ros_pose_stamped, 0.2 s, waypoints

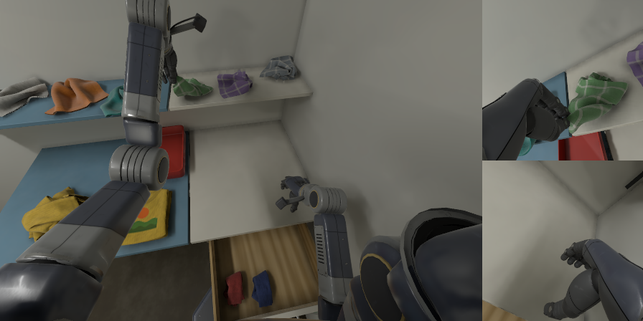R 383 -243 869, 0 0 -100, 100 0 0, 79, tips 15 0 124, 21 93 125, 4 94 125, -12 94 122, -28 95 107. L 702 95 1192, 9 2 -100, -96 -25 -9, 0, tips 13 -42 123, 21 -47 124, 4 -45 124, -13 -47 122, -28 -49 109. Base. Head -10 52. Camera 113 -18 1490, 60 -10 -79, -17 -98 0
right_pose: {position: {x: 0.3835, y: -0.2428, z: 0.8685}, orientation: {x: -0.706, y: -0.708, z: 0.000, w: 0.001}}
right_gripper: {position: 0.0786}
right_thumb: {thumb_x: 0.0153, thumb_y: 0.0000, thumb_z: 0.1241}
right_index: {index_x: 0.0211, index_y: 0.0933, index_z: 0.1251}
right_middle: {middle_x: 0.0037, middle_y: 0.0940, middle_z: 0.1253}
right_ring: {ring_x: -0.0124, ring_y: 0.0945, ring_z: 0.1218}
right_little: {little_x: -0.0278, little_y: 0.0951, little_z: 0.1069}
left_pose: {position: {x: 0.7015, y: 0.0953, z: 1.1918}, orientation: {x: -0.791, y: 0.610, z: -0.030, w: 0.034}}
left_gripper: {position: 0.0000}
left_thumb: {thumb_x: 0.0130, thumb_y: -0.0415, thumb_z: 0.1232}
left_index: {index_x: 0.0212, index_y: -0.0468, index_z: 0.1245}
left_middle: {middle_x: 0.0041, middle_y: -0.0449, middle_z: 0.1243}
left_ring: {ring_x: -0.0127, ring_y: -0.0468, ring_z: 0.1220}
left_little: {little_x: -0.0276, little_y: -0.0489, little_z: 0.1095}
base: {forward: 0.0000, left: 0.0000, turn_left: 0.000}
head: {pan: -0.174, tilt: 0.906}

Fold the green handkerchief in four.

right_pose: {position: {x: 0.3836, y: -0.2426, z: 0.8678}, orientation: {x: -0.704, y: -0.710, z: -0.001, w: -0.001}}
right_index: {index_x: 0.0210, index_y: 0.0935, index_z: 0.1251}
right_middle: {middle_x: 0.0037, middle_y: 0.0942, middle_z: 0.1251}
right_ring: {ring_x: -0.0124, ring_y: 0.0946, ring_z: 0.1218}
right_little: {little_x: -0.0278, little_y: 0.0953, little_z: 0.1069}
left_pose: {position: {x: 0.6901, y: 0.0884, z: 1.2149}, orientation: {x: -0.767, y: 0.637, z: -0.053, w: 0.060}}
left_gripper: {position: 0.0001}
left_thumb: {thumb_x: 0.0204, thumb_y: -0.0772, thumb_z: 0.1023}
left_index: {index_x: 0.0182, index_y: -0.0262, index_z: 0.1133}
left_middle: {middle_x: 0.0052, middle_y: -0.0362, middle_z: 0.1195}
left_ring: {ring_x: -0.0126, ring_y: -0.0467, ring_z: 0.1220}
left_little: {little_x: -0.0275, little_y: -0.0488, little_z: 0.1095}
base: {forward: -0.0005, left: 0.0000, turn_left: 0.000}
